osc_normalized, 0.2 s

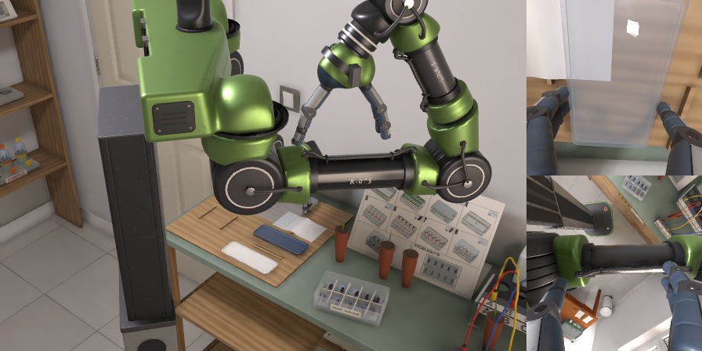R 245 -235 1645, 0 0 -100, 100 0 0, 126, tips 0 -75 146, 12 74 147, -12 74 147. L 401 644 880, 0 0 -100, -62 78 0, 118, tips 0 68 146, 12 -67 147, -12 -67 147. Base. Camera -67 -1083 2128, 17 83 -54, 98 -21 0

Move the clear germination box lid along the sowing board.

[0.002, 0.002, 0.000, 0.000, 0.000, 0.000, -1.00, 0.000, 0.000, 0.000, 0.000, 0.000, 0.000, 0.000, 0.000, 0.000, -0.082, 0.005, 0.159, 0.000, 0.003, 0.120, -0.64, 0.000, 0.000, 0.000, 0.000, 0.000, 0.000, 0.000, 0.000, 0.000, 0.000, 0.000, 0.000]
